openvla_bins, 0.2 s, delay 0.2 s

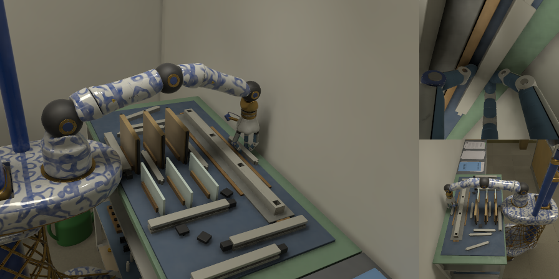R 144 36 1504, -1 84 55, 89 -24 39, 11, tips 0 -27 146, 6 4 144, -4 4 145. Base. Camera 818, 9 -85 -51

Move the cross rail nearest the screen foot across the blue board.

121 111 118 128 129 129 48 128 128 128 128 128 128 128 128 128 128 128 128
